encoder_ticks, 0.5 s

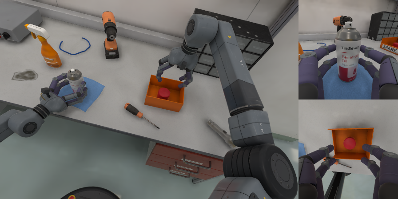R joints 76 41 -65 64 -101 95 -73, 740 -241 165, 3 12 -99, 5 -99 -11, 80, tips 22 -49 175, 22 49 176, -22 49 176, -22 -49 176. L joints -19 37 -8 111 -131 -4 -108, 641 184 75, 95 -29 -4, -29 -96 0, 63, tips 22 40 175, 22 -42 176, -22 -42 176, -22 40 175. Torso joints 690. Camera 223 -178 707, 57 1 -82, 22 -97 14
2909,2515,1312,2775,898,3132,1218,80,22,-49,175,22,49,176,-22,49,176,-22,-49,176,1827,2465,1957,3308,563,1999,815,63,22,40,175,22,-42,176,-22,-42,176,-22,40,175,690

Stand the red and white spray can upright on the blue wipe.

2909,2515,1312,2775,898,3132,1218,80,22,-49,175,22,51,175,-22,49,176,-22,-49,176,1814,2470,1963,3316,565,1995,817,100,22,59,175,22,-60,176,-22,-60,176,-22,60,175,690
